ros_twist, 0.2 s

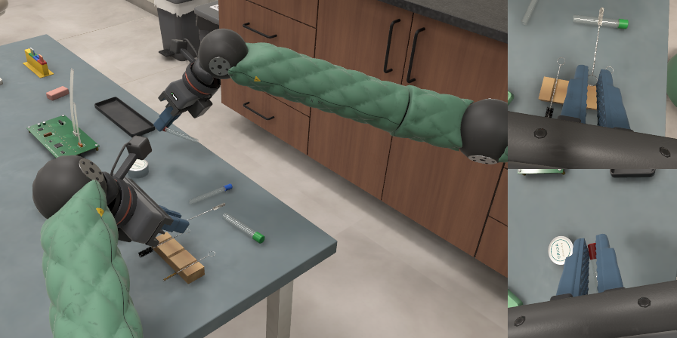R 1115 44 85, 57 25 -78, 16 -97 -19, 10. L 871 244 92, -8 -73 -68, -98 17 -7, 11. Camera 354 687 666, 52 -63 -58, -77 -64 1

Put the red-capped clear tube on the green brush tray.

right_twist: {linear: {x: -0.032, y: 0.008, z: 0.025}, angular: {x: 0.39, y: 0.01, z: -0.22}}
right_gripper: {position: 0.008}
left_twist: {linear: {x: -0.016, y: -0.082, z: 0.026}, angular: {x: 0.13, y: -0.24, z: 0.94}}
left_gripper: {position: 0.009}
